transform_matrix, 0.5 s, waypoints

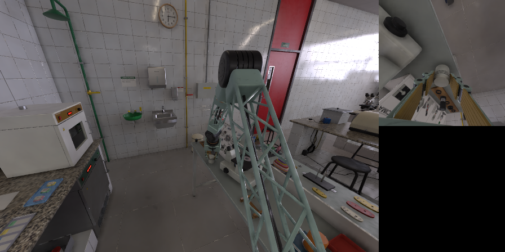R 880 -300 59, 39 -23 -89, 52 85 0, 52. Base. Camera 68 180 713, 88 -30 -37, -32 -95 0
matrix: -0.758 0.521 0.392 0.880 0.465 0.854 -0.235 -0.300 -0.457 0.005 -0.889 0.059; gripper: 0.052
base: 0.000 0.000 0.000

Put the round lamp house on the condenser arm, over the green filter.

matrix: -0.797 0.484 0.362 0.786 0.425 0.874 -0.233 -0.288 -0.430 -0.032 -0.902 0.184; gripper: 0.038
